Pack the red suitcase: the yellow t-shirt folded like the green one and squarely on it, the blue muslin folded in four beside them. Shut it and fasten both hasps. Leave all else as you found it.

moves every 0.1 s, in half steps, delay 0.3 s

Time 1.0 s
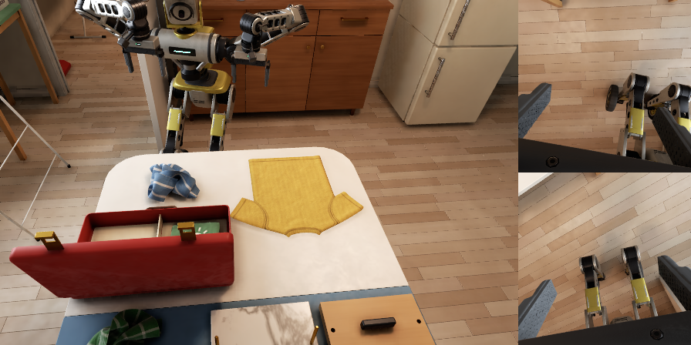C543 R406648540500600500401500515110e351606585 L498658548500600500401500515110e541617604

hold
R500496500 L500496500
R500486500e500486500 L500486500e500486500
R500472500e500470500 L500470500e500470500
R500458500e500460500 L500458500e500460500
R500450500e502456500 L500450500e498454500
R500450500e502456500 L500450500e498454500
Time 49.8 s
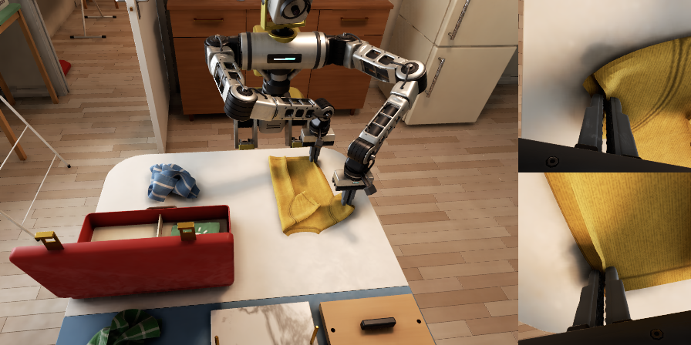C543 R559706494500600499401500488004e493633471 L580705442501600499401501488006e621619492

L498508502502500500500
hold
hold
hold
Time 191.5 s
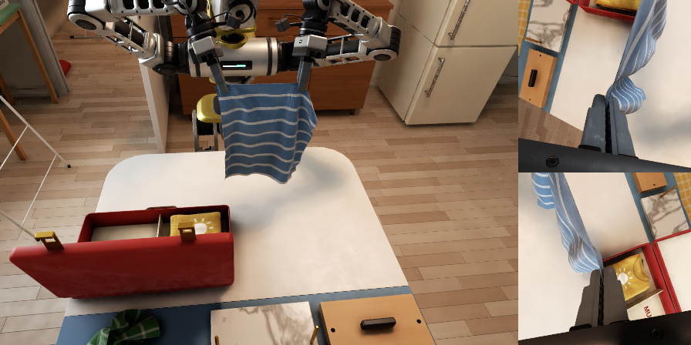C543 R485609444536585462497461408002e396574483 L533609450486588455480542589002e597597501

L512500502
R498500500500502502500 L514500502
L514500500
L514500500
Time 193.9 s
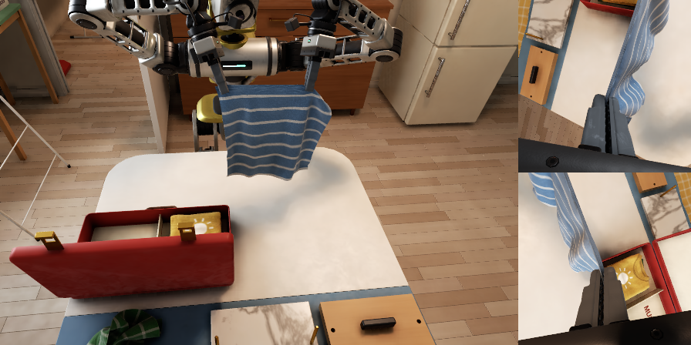C543 R485609444536585462497461408002e397574482 L538609450486588455480542589002e599599504

hold
hold
hold
hold
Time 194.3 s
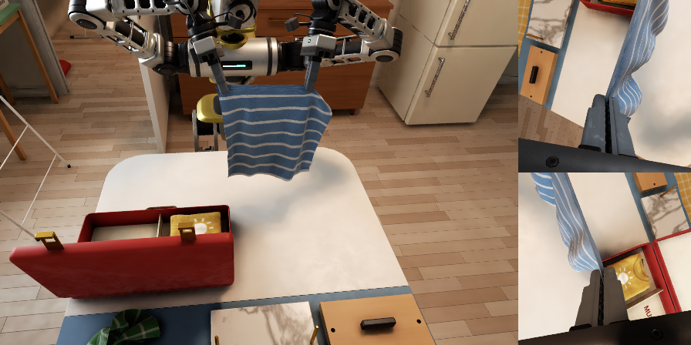C543 R485609444536585462497461408002e397574482 L538609450486588455480542589002e599599504

hold
hold
hold
hold
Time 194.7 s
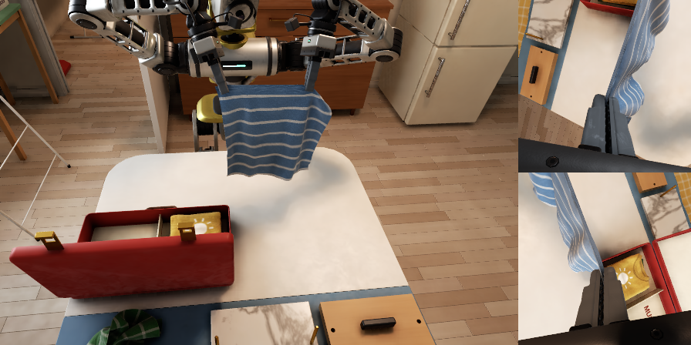C543 R485609444536585462497461408002e397574482 L538609450486588455480542589002e599599504

hold
hold
hold
hold
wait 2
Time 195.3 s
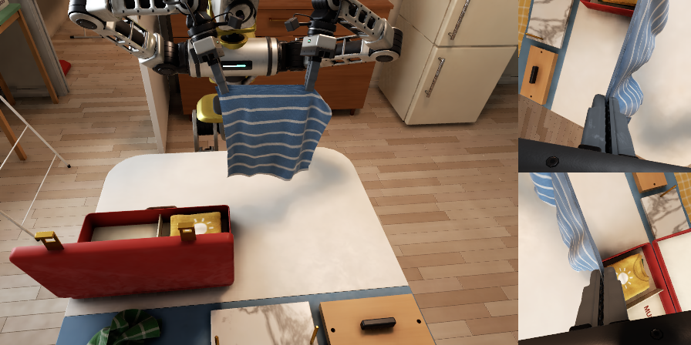C543 R485609444536585462497461408002e397574482 L538609450486588455480542589002e599599504

L508500500
L514500502
L516502503
L516502503
L516500501
L516500501
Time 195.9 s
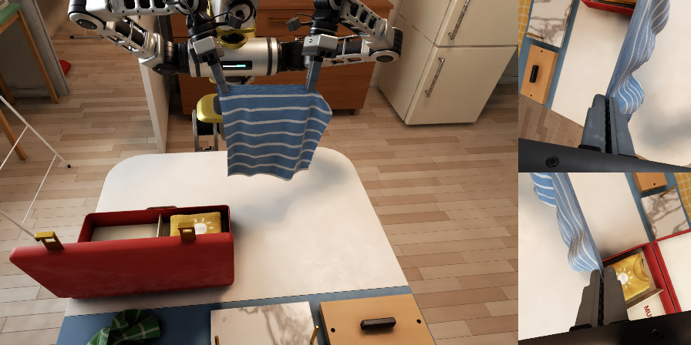C543 R485609444536585462497461408002e397574482 L540609451485588455480542589002e600599505

L516500501
L516500501
L514500502
L514500502
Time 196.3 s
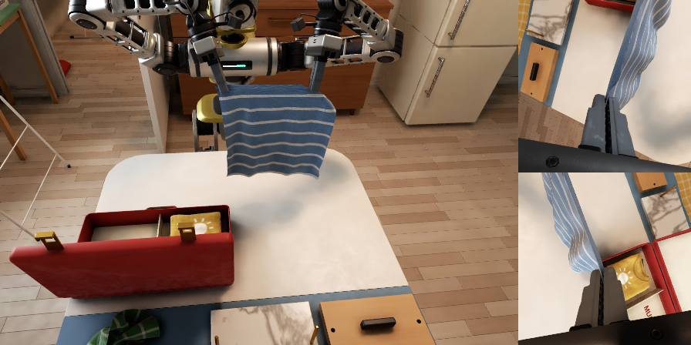C543 R485609444536585462497461408002e397574482 L542609451486588456480542589002e601600506

hold
L506500500
hold
hold
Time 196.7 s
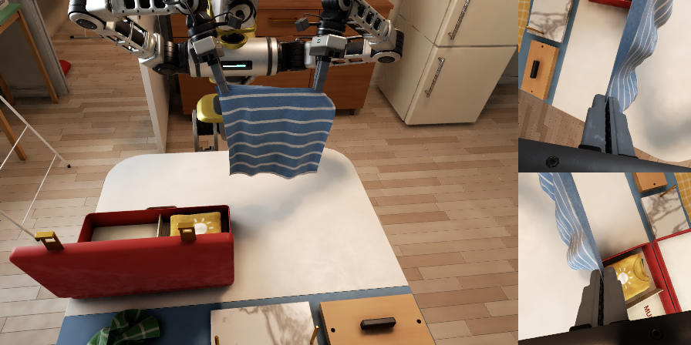C543 R485609444536585462497461408002e397574482 L544609451486588456480541589002e602601507

hold
hold
hold
hold
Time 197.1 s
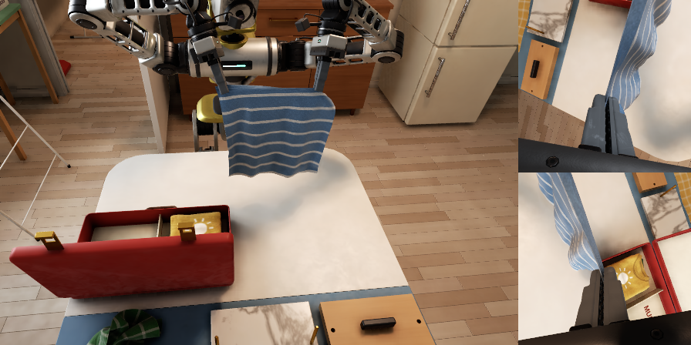C543 R485609444536585462497461408002e397574482 L544609451486588456480541589002e602601507

hold
hold
hold
hold
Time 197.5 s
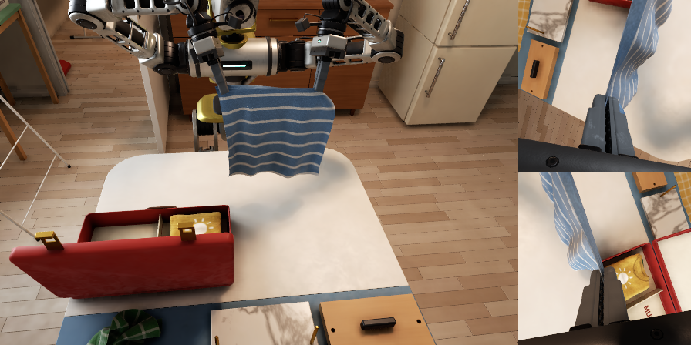C543 R485609444536585462497461408002e397574482 L544609451486588456480541589002e602601507

hold
hold
hold
hold
hold
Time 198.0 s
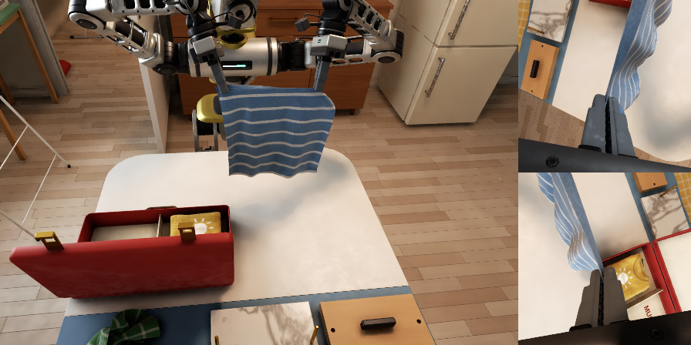C543 R485609444536585462497461408002e397574482 L544609451486588456480541589002e602601507

hold
hold
hold
hold
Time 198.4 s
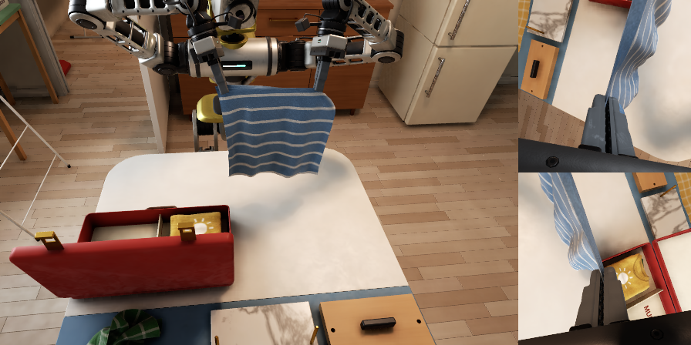C543 R485609444536585462497461408002e397574482 L544609451486588456480541589002e602601507

hold
hold
hold
hold
L506500500
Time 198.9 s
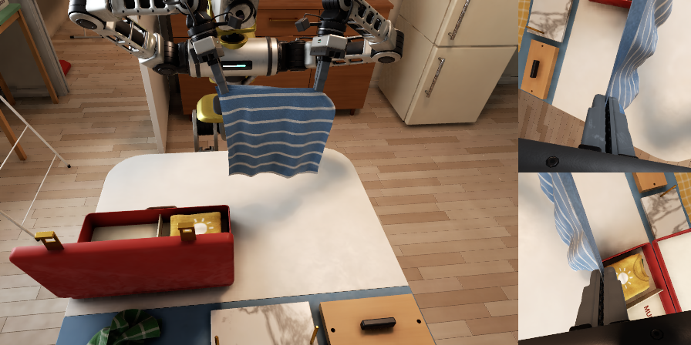C543 R485609444536585462497461408002e397574482 L544609451486588456480541589002e602601507

L510500500
L514500500
L516500501
L514500500
L514500500
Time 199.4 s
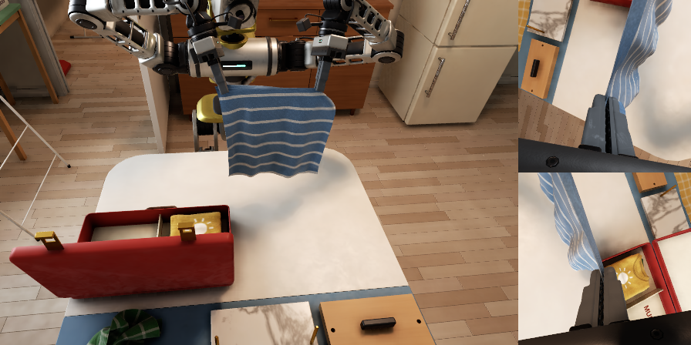C543 R485609444536585462497461408002e397574482 L545609451486588456480541589002e602602508

L514500500
L514500502
L510500502
L504500500
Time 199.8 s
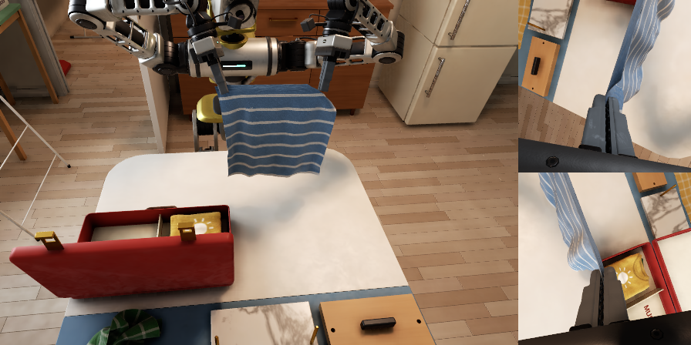C543 R485609444535586462496461408002e397574483 L549609452486588455480542589001e604603509

hold
hold
hold
hold
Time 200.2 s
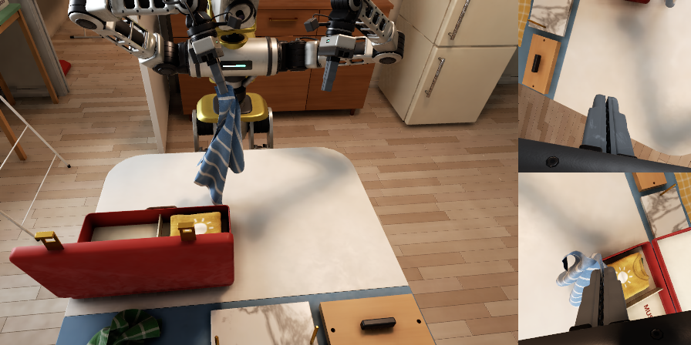C543 R485609444535586462496461408002e397574483 L549609452486588455480542589001e604603510

hold
hold
hold
hold
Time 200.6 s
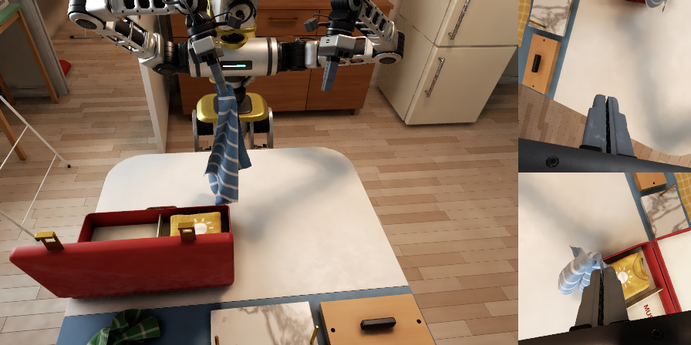C543 R485609444535586462496461408002e397574483 L549609452486588455480542589001e604603510

hold
hold
hold
hold
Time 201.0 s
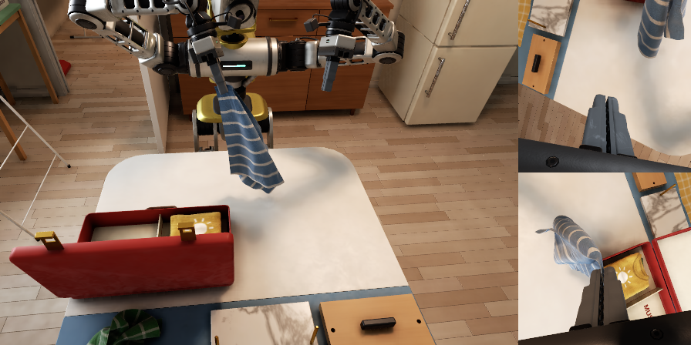C543 R485609444535586462496461408002e397574483 L549609452486588455480542589001e604603510

hold
hold
hold
hold
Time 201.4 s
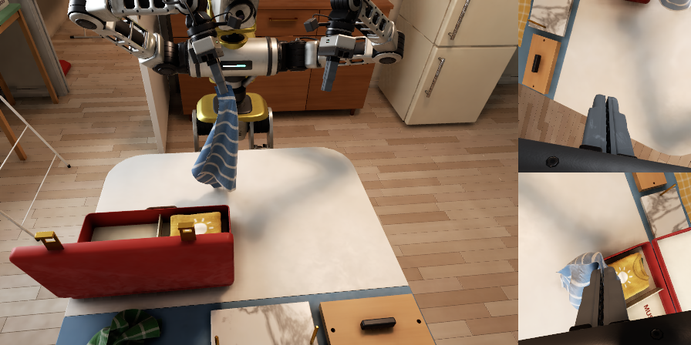C543 R485609444535586462496461408002e397574483 L549609452486588455480542589001e604603510

hold
hold
hold
hold
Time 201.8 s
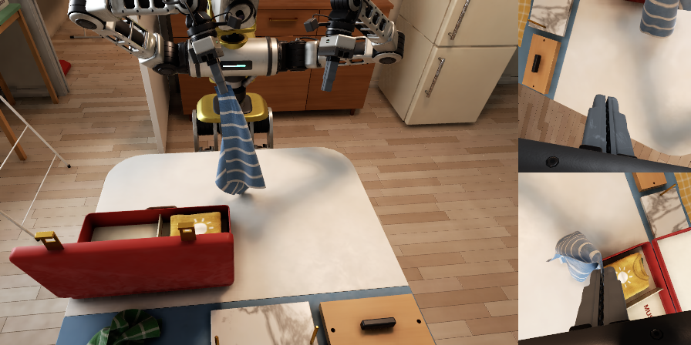C543 R485609444535586462496461408002e397574483 L549609452486588455480542589001e604603510

hold
hold
hold
hold
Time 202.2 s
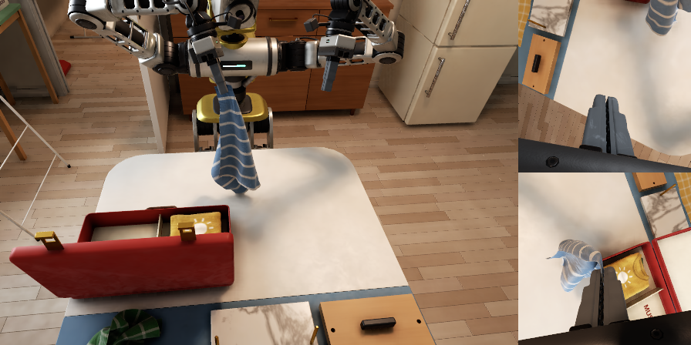C543 R485609444535586462496461408002e397574483 L549609452486588455480542589001e604603510

hold
hold
hold
hold
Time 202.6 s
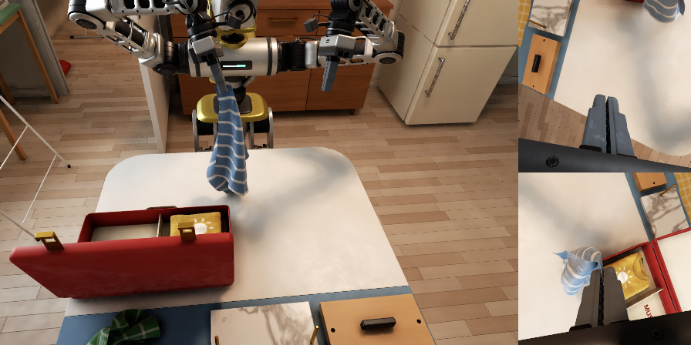C543 R485609444535586462496461408002e397574483 L549609452486588455480542589001e604603510

hold
hold
hold
hold
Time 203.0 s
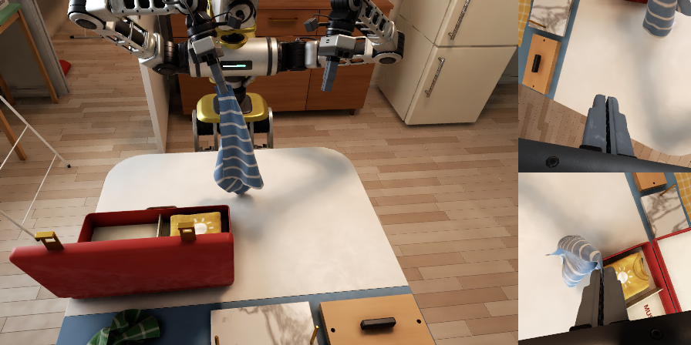C543 R485609444535586462496461408002e397574483 L549609452486588455480542589001e604603510

hold
hold
hold
hold
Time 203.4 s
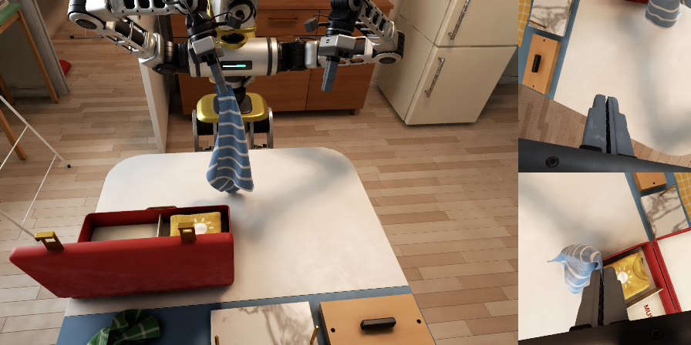C543 R485609444535586462496461408002e397574483 L549609452486588455480542589001e604603510

hold
hold
hold
hold
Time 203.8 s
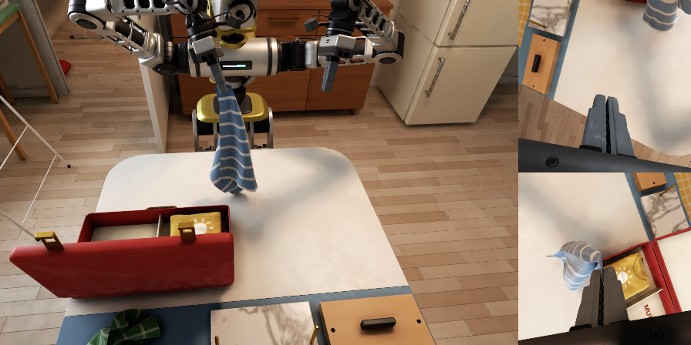C543 R485609444535586462496461408002e397574483 L549609452486588455480542589001e604603510

hold
hold
hold
hold
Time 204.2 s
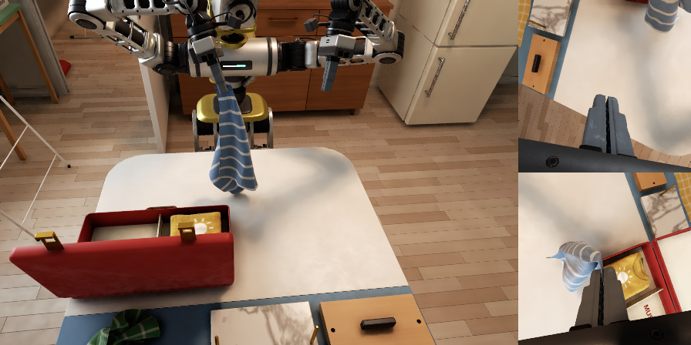C543 R485609444535586462496461408002e397574483 L549609452486588455480542589001e604603510

hold
hold
hold
hold
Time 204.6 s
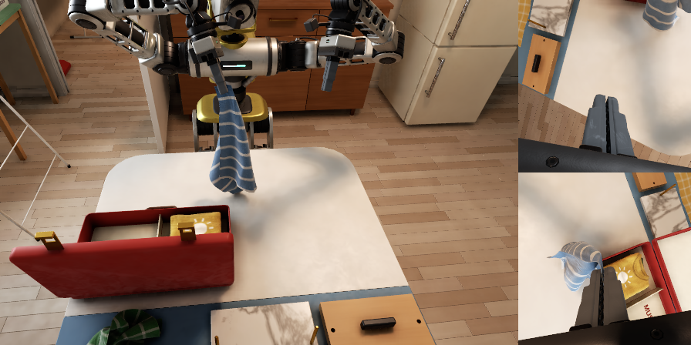C543 R485609444535586462496461408002e397574483 L549609452486588455480542589001e604603510

hold
hold
hold
hold
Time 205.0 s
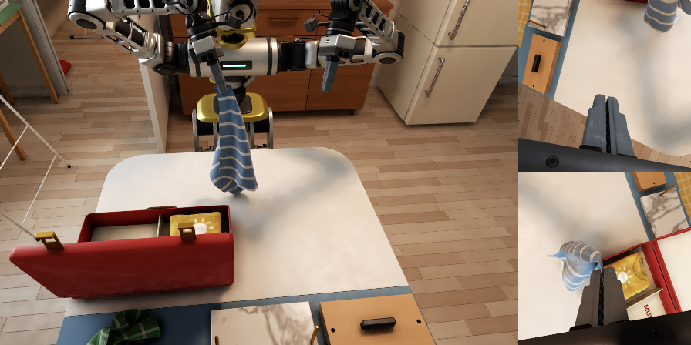C543 R485609444535586462496461408002e397574483 L549609452486588455480542589001e604603510

hold
hold
hold
R504496498500502500500 L510506502500498506505
R508494494500504500500 L518514505502496512507
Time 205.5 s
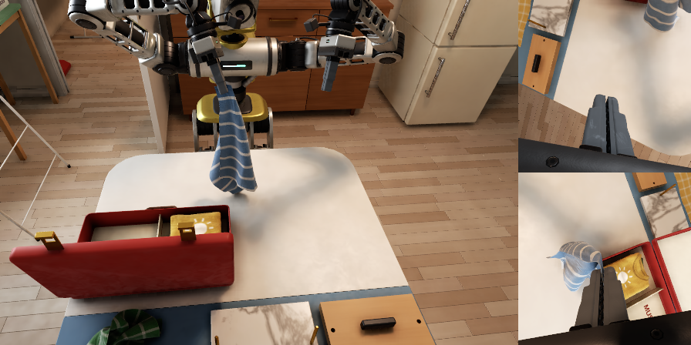C543 R485609444535586462496461408002e397574483 L549609452486588455480542589001e604603510

R512492494500506500500 L522518507503494516500
R512490492500508500500 L520518507503494518504
R514490492500508500500 L520520507501492518500
R516490493498508500500 L520522505501492518505
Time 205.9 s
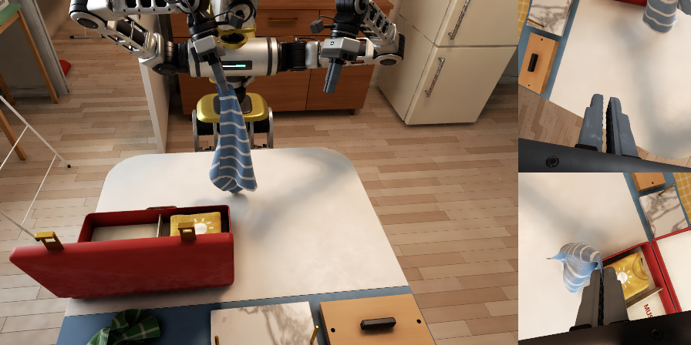C543 R486608443534586461494461408002e399573482 L553611452481588456475539589006e607607514

R516490491498508500500 L518524505503492520500
R516490491500508500500 L516526507503492522505
R516490491500508500500 L516528507503492524500
R518490491500510500500 L514530504503492524505
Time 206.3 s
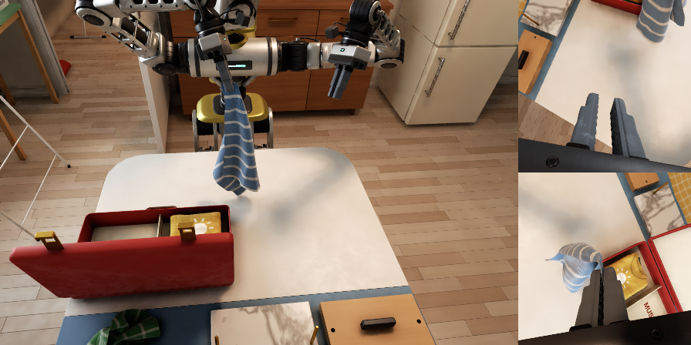C543 R490605441532585459488461409002e403571482 L557616454471585456464533587015e610613521

R520490491500510500500 L510530504503490524500
R520492491498510500500 L508532504503490524505
R520494491498510498500 L506534504503490526500
R522494491500510498500 L502534504503490526503
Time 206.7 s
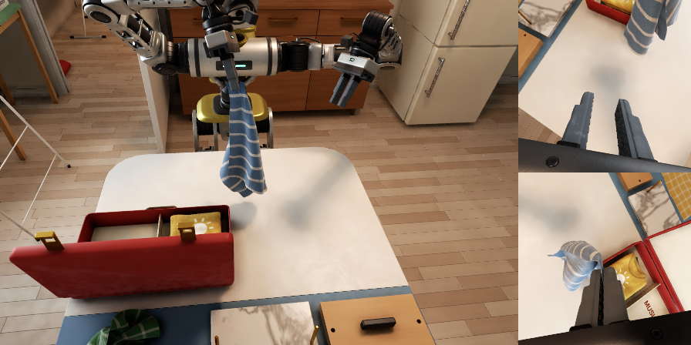C543 R494603439528586457481461410002e409569482 L560623455457579456452522585030e613619531

R522496491500510500500e532490503 L498534504497492524500
R522498491500510500500e532490505 L496536502491492524500
R522498493500510500500e532492503 L492536502487492524500
R522498491500510500500 L486536500487492522505
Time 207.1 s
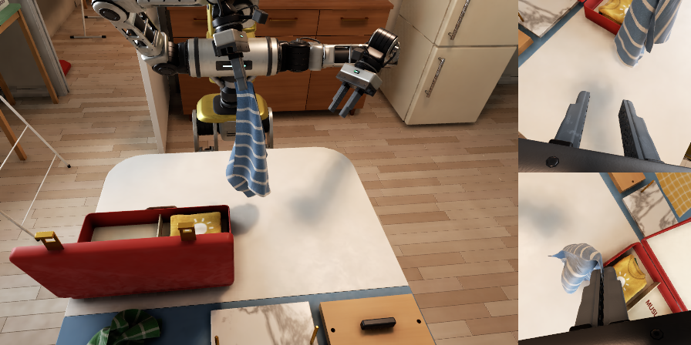C543 R499602437525585455474461412002e416567482 L560631456446569452443512581033e613623541

R522498491500510500500 L482536499489492522500
R522498491500508500500 L480536499489492522500
R520498493498508500500 L476536501489492522500
R520498493498510500500 L474534499489494522504
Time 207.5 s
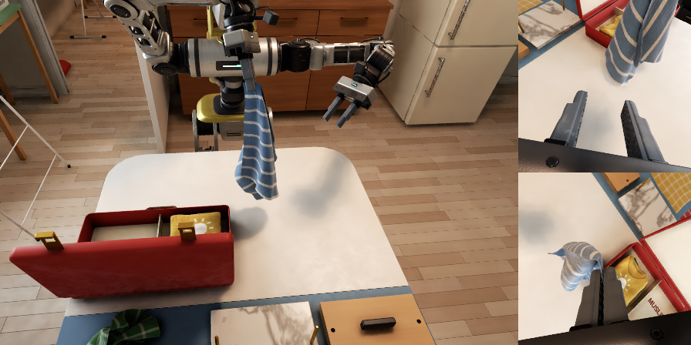C543 R503602435522586453469461413002e423566482 L557638456440557444437509577038e612625553

R520498493500508500500 L474532499489494520500
R520500493500508500500 L474532499489492518500
R518500495500508500500 L474530499491492516500
R516498497500506498500 L472528497491494516503
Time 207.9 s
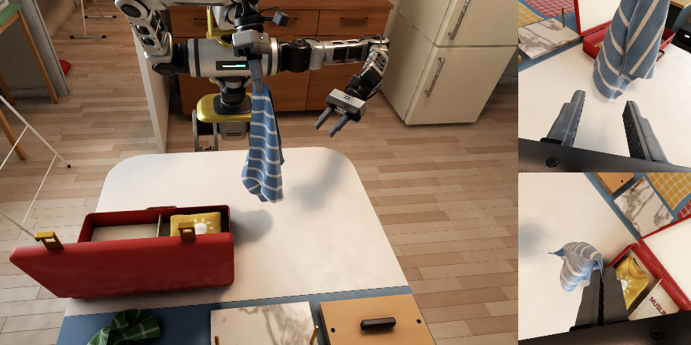C543 R508601434519586452463461416002e430565482 L552646455435542436432505573042e611626558

R516498495500506498500 L472524497491496516500
R514500494500506500500 L476522497494496512500
L488514500
R502500500 L496504500500500502500
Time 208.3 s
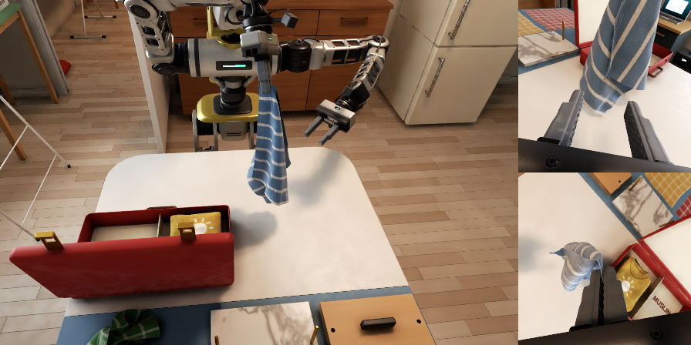C543 R512601432517585451459461418002e435566482 L546652455434529431428501569045e611627558

hold
hold
hold
hold
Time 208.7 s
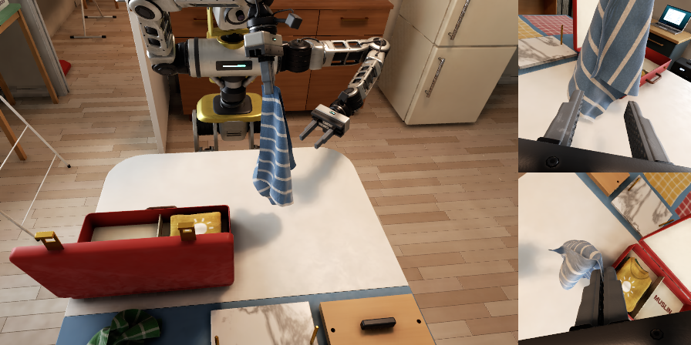C543 R513601432516586451458461418002e436566482 L544654455434526430427500569045e611627557

hold
hold
hold
hold
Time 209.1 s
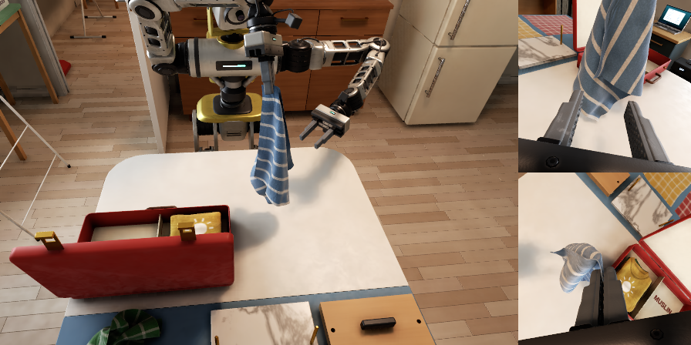C543 R513601432516586451458461418002e436566482 L544654455434526430427500569045e611627557

hold
hold
hold
hold
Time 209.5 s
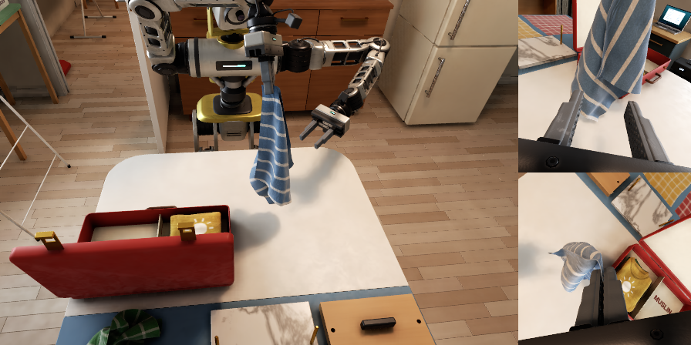C543 R513601432516586451458461418002e436566482 L544654455434526430427500569045e611627557

hold
hold
hold
hold
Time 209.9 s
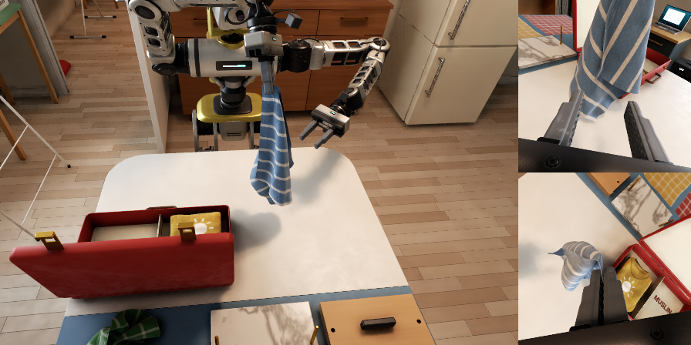C543 R513601432516586451458461418002e436566482 L544654455434526430427500569045e611627557

hold
hold
hold
hold
hold
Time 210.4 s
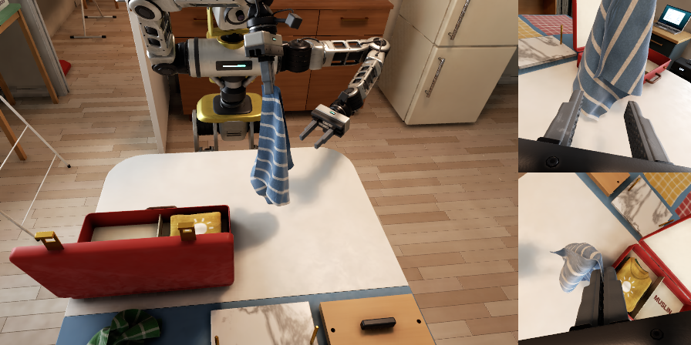C543 R513601432516586451458461418002e436566482 L544654455434526430427500569045e611627557

hold
hold
L494502490
L491504480498500500497
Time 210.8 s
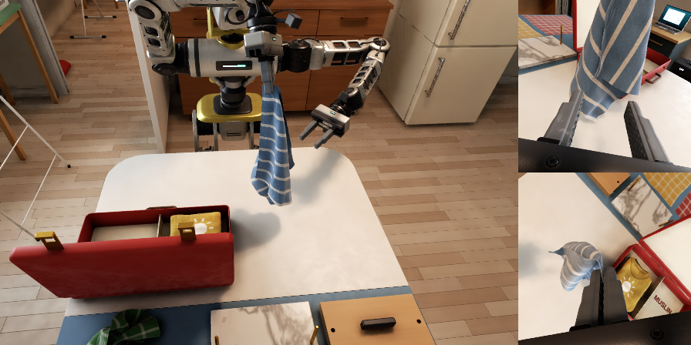C543 R513601432516586451458461418002e436566482 L544654455434526430427500569045e611627557

L487506474
L485506469
L485506467
L487506468
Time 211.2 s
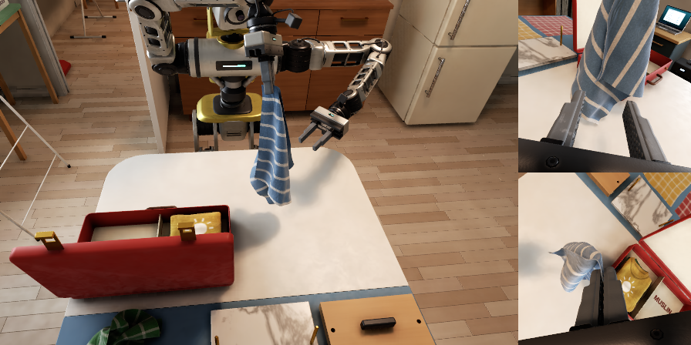C543 R513601432516586451458461418002e436566482 L542654451434526430427501569042e612627552

L487506474
L489504478500498502497
L494502488500498502497
L498500496500500500500
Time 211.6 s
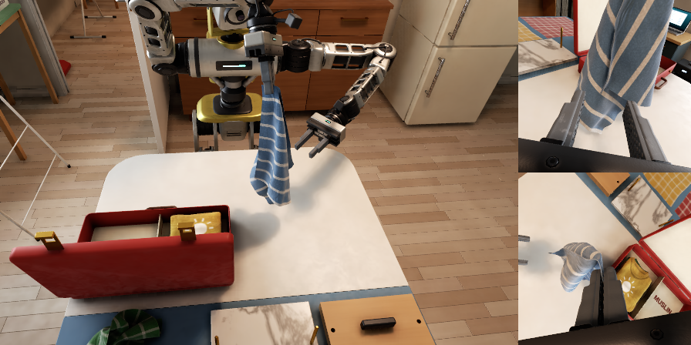C543 R513601432516586451458461418002e436566482 L539656444434526430427500569042e613627543

L500500500
hold
hold
hold
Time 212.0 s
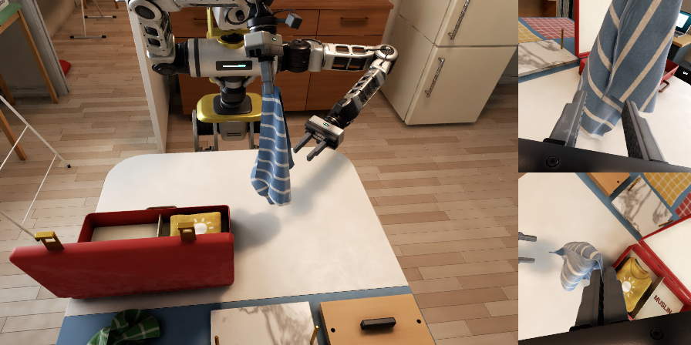C543 R513601432516586451458461418002e436566482 L538656443434525430427500569039e614627540

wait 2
L494504494
L486506486500500500496
L479508479
L477508477500500500493
L477508479
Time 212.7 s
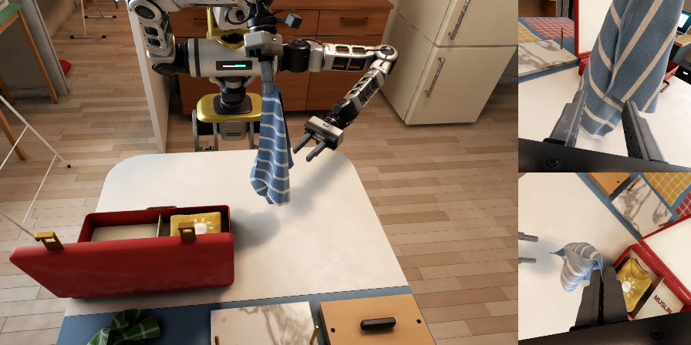C543 R513601432516586451458461418002e436566482 L536657441434525430427500569035e614627538

L477508479
L481508479
L485508483
L490504492
